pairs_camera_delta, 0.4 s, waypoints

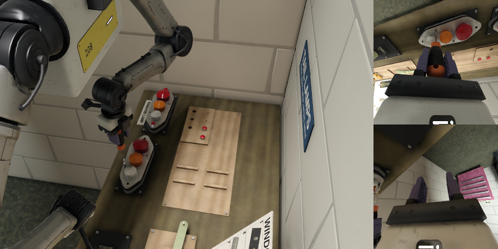R -316 275 1004, -31 44 84, -67 52 -52, 44. L -211 35 1138, 2 71 70, 59 -57 56, 31. Camera 1010, -1 -72 -70

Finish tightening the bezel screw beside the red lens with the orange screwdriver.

R: position x=+0 y=+0 z=+0 | L: position x=+0 y=-4 z=-4 rotation rx=+0.1 ry=-1.0 rz=-0.8 grip=-31
